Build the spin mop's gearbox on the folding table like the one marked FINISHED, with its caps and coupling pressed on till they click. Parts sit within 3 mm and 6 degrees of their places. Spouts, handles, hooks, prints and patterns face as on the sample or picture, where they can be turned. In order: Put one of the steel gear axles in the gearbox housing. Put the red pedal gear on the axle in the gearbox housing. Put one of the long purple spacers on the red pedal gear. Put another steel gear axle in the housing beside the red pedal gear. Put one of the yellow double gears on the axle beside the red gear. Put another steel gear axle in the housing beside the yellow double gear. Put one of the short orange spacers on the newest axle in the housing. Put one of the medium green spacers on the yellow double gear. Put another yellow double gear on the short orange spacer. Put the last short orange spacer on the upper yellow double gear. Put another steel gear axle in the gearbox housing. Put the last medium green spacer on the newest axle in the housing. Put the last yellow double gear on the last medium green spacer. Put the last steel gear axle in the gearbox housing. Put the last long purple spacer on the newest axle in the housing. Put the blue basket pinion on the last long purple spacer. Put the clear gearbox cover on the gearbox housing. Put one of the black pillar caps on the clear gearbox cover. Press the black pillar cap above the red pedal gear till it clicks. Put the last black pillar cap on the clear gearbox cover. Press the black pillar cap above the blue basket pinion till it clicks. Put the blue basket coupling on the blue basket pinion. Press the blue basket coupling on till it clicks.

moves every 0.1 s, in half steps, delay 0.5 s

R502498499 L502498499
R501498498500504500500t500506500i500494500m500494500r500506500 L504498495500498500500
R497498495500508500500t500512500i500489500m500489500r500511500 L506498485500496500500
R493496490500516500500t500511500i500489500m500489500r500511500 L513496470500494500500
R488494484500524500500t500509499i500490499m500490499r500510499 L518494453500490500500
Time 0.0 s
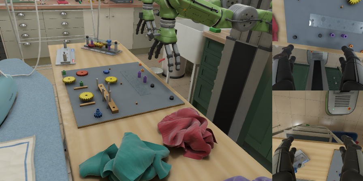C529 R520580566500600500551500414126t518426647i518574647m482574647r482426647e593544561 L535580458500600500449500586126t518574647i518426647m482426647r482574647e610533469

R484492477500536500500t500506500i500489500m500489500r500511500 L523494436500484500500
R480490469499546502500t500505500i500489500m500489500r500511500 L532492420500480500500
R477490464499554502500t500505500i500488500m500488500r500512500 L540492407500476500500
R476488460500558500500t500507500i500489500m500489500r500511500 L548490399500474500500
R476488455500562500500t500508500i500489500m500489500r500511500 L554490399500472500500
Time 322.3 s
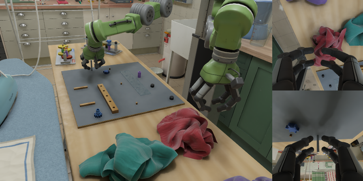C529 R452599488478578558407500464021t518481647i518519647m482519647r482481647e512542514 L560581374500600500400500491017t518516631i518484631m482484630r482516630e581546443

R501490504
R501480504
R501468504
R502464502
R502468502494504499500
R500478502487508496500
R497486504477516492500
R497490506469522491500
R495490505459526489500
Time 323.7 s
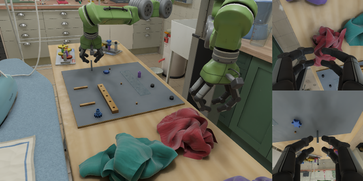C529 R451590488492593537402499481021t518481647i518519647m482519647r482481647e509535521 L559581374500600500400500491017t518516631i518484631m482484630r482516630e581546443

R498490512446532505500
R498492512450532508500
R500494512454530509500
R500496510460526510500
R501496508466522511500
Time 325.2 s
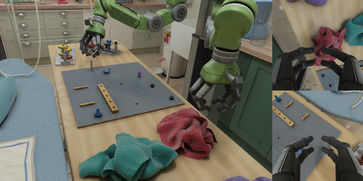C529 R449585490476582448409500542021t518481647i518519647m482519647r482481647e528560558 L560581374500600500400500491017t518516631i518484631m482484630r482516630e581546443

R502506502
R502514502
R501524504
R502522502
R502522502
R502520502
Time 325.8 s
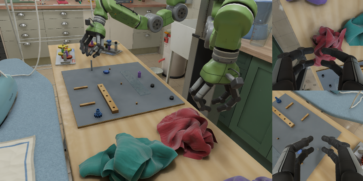C529 R449585490475582448410500543021t518481647i518519647m482519647r482481647e529558558 L560581374500600500400500491017t518516631i518484631m482484630r482516630e581546443

R501514504
R501508504
hold
R500500502
Rt500503500i500497500m500497500r500503500
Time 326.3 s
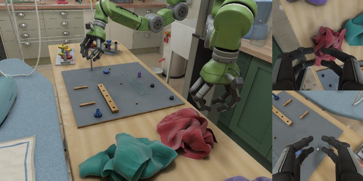C529 R449591490475582448410500543021t518481647i518519647m482519647r482481647e530561559 L560581374500600500400500491017t518516631i518484631m482484630r482516630e581546443

Rt500506500i500495500m500495500r500505500
Ri500495500m500495500
Rt500506500i500495500m500495500r500505500
Rt500505500i500495500m500495500r500505500
Rt500505500i500495500m500495500r500505500
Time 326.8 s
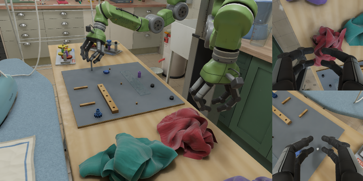C529 R449593490475582448410500543021t518481647i518519647m482519647r482481647e530561559 L560581374500600500400500491017t518516631i518484631m482484630r482516630e581546443

Rt500505500i500495500m500494500r500505500
Rt500505500i500494500m500494500r500505500
Rt500501499i500499499m500497499r500502499
R502500502t500503498i500494497m500492496r500508497
Rt500508495i500488493m500486492r500514493
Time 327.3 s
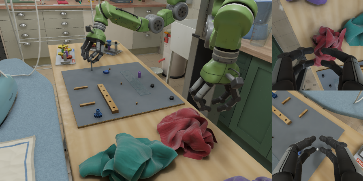C529 R449593490475582448410500543005t518490647i518511647m482512647r482488647e530561559 L560581374500600500400500491017t518516631i518484631m482484630r482516630e581546443

Rt500513493i500481490m500480489r500521489
Rt500506497i500491496m500489495r500512495
Rt500501500i500498499m500495498r500505498
hold
R502492502t500501499i500498499
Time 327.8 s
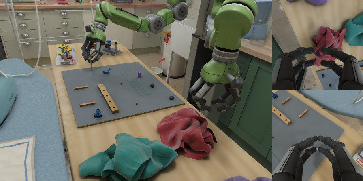C529 R449593490475582448410500543000t518494646i518507646m482509647r482490647e530561559 L560581374500600500400500491017t518516631i518484631m482484630r482516630e581546443

R499484504
R497472508
R491466515
R481466531500498500500
R468468545500496500500
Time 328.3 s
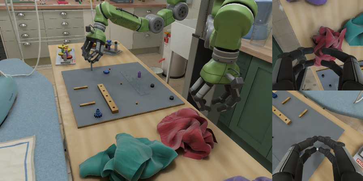C529 R449592490475582448410500543000t518494646i518507646m482509647r482490647e530561559 L560581374500600500400500491017t518516631i518484631m482484630r482516630e581546443

R458470560500494500500
R450474569500494500500
R444476580500494500500
R439478585500492500500i500497499
R437480589500492500500
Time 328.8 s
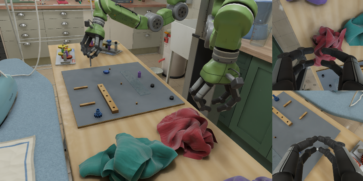C529 R446586494476582447409500542000t518494646i518507646m482509647r482489647e527558559 L560581374500600500400500491017t518516631i518484631m482484630r482516630e581546443

R436482591500492500500t500503500
R436484591500494500500
R434486590500494502500t500503499
R437488589500492502500i500496499
R437490589502492500500
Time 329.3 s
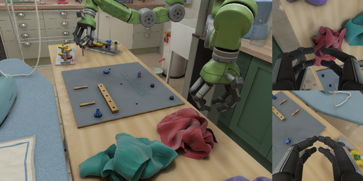C529 R432579513479581446407500536000t518494646i518507646m482509647r482489647e515551564 L560581374500600500400500491017t518516631i518484631m482484630r482516630e581546443

R439494585502494500500t500502499
R444496578500494502500
R454502567500496502500
R460506558502496502500
R468514545
